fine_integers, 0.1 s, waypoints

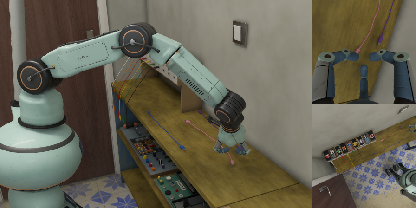R 547 -321 826, 36 39 -85, 93 -26 27, 25, tips 0 -21 133, 18 10 133, -18 11 132. Base. Camera -148 -1227 1460, 38 85 -37, 90 -43 -5
54689,-32069,82593,-22819,-18627,-8387,2546,0,-2098,13277,1761,1024,13257,-1798,1054,13218,0,0,0

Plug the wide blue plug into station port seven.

54691,-32063,82574,-22852,-18681,-8272,2664,0,-2175,13343,1707,1003,13212,-1805,1065,13212,-21,50,0
